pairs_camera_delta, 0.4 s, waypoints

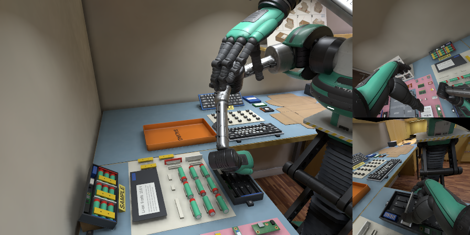R 203 164 805, -12 40 91, 98 -12 18, 44, tips 16 6 124, 15 87 125, 6 45 63, -10 43 56, -22 42 51. L 130 -80 467, 3 91 41, 90 -20 39, 96, tips 15 12 123, 21 -106 124, 4 -106 125, -13 -107 122, -28 -104 102. Base. Camera 531, -3 -91 -41

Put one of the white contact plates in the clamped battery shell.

R: position x=+0 y=+4 z=+2 rotation rx=-0.1 ry=+0.0 rz=+0.0 grip=-16 thumb thumb_x=+1 thumb_y=+9 thumb_z=+0 index index_x=+0 index_y=-8 index_z=+0 middle middle_x=+0 middle_y=+0 middle_z=+0 ring ring_x=+0 ring_y=+0 ring_z=+0 little little_x=+0 little_y=+0 little_z=+0 | L: position x=+0 y=+0 z=+0 | base forward=+0 left=+0 turn_left=+0.0
